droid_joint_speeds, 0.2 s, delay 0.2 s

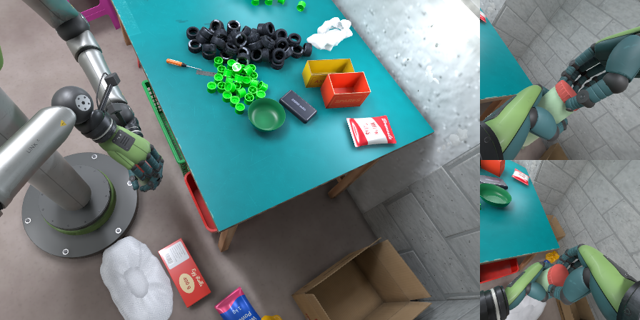R joints 83 10 -102 106 42 -81 97, 472 88 184, 0 0 -100, 99 13 0, 44, tips 18 19 124, 21 77 126, 3 79 125, -12 72 122, -27 73 109. L joints -7 21 -27 103 3 0 97, 491 46 123, 40 -91 -10, -92 -40 -4, 5, tips 15 -33 121, 21 -59 123, 5 -47 122, -12 -50 119, -28 -67 109. Camera 782 -126 953, -12 41 -91, 86 49 10

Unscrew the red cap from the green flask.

[0.00, 0.01, -0.01, 0.02, -0.04, 0.00, 0.00, 0.70, 0.006, -0.005, 0.003, -0.003, 0.010, 0.008, 0.000, 0.000, 0.000, 0.000, 0.000, 0.000, 0.000, 0.000, 0.000, 0.00, 0.00, 0.00, 0.00, 0.00, 0.00, 0.00, 1.00, 0.000, 0.000, 0.000, 0.000, 0.000, 0.000, 0.000, 0.000, 0.000, 0.000, 0.000, 0.000, 0.000, 0.000, 0.000]
